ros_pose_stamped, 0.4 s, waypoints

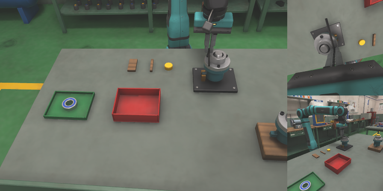R 463 118 137, -1 0 -100, 0 -100 0, 4. Camera 1178 55 662, -67 -16 -73, -16 98 -7
pose: {position: {x: 0.4627, y: 0.1179, z: 0.1368}, orientation: {x: -1.000, y: -0.001, z: 0.006, w: 0.000}}
gripper: {position: 0.0042}

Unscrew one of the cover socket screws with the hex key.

pose: {position: {x: 0.4624, y: 0.1158, z: 0.1441}, orientation: {x: -0.953, y: 0.304, z: 0.007, w: 0.002}}
gripper: {position: 0.0004}
